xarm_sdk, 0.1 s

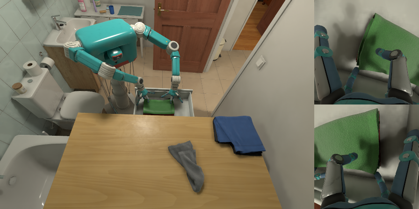R 430 88 765, 35 13 -93, -93 -3 -35, 58, tips 0 -36 123, 96 0 108, 0 36 123, -96 0 109. L 563 279 766, 21 -21 -96, 55 -78 29, 58, tips 0 36 123, 96 0 109, 0 -36 123, -96 0 109. Base. Camera 1126 -340 1881, -44 35 -82, 57 82 4
right.set_servo_cartesian([429.7, 88.1, 765.3, -159.1, 6.5, -85.6])
right.set_gripper_position(393)
right.move_thumb(0.0, -35.8, 123.0)
right.move_index(96.4, 0.0, 108.3)
right.move_middle(0.0, 35.9, 122.9)
right.move_ring(-95.8, 0.0, 109.0)
left.set_servo_cartesian([562.9, 278.9, 766.0, 163.0, -2.7, 35.8])
left.set_gripper_position(393)
left.move_thumb(0.0, 36.0, 123.2)
left.move_index(95.8, 0.0, 108.5)
left.move_middle(0.0, -35.7, 123.2)
left.move_ring(-96.2, 0.0, 108.6)
base.move(0.0, 0.0, 0.0)

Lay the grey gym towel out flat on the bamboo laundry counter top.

right.set_servo_cartesian([427.9, 87.4, 776.8, -159.2, 6.5, -85.7])
right.move_thumb(0.0, -35.7, 122.8)
right.move_index(96.5, 0.0, 108.2)
right.move_middle(0.0, 36.2, 123.1)
right.move_ring(-96.1, 0.0, 108.7)
left.set_servo_cartesian([563.8, 281.6, 778.0, 163.0, -2.6, 35.8])
left.set_gripper_position(396)
left.move_thumb(0.0, 35.8, 123.2)
left.move_index(95.9, 0.0, 108.5)
left.move_middle(0.0, -36.4, 123.5)
left.move_ring(-96.6, 0.0, 108.4)
base.move(-0.1, 0.0, 0.0)
